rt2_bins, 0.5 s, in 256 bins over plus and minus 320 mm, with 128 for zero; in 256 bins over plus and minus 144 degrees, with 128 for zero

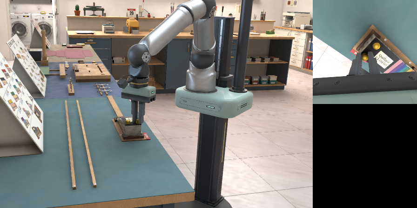R 626 89 70, 0 0 -100, 13 -99 0, 14. Camera 1544 837 471, -78 -57 -28, -60 80 4

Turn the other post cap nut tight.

0 128 128 128 128 128 128 188
